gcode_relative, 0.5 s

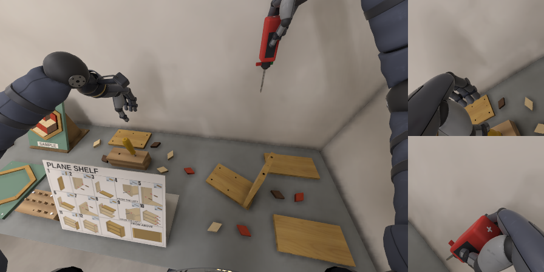R 620 -198 552, 0 0 -100, 99 17 0, 33, tips 27 28 123, 20 78 126, 3 75 125, -12 63 120, -28 71 109. L 552 269 342, 0 0 -100, -100 10 0, 42, tips 15 -18 124, 21 -75 125, 4 -75 125, -13 -75 122, -28 -77 109. Base. Head 0 47. Camera 133 1 672, 68 0 -73, 0 -100 0

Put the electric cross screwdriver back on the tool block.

T1 G91 G1 X0.9 Y1.7 Z0.5 A0.0 B0.0 C0.0 S18.4
T2 G91 G1 X-0.4 Y0.8 Z-0.6 A0.0 B0.0 C0.0 S42.0
M100 (base) 0.1 0.0 15.4
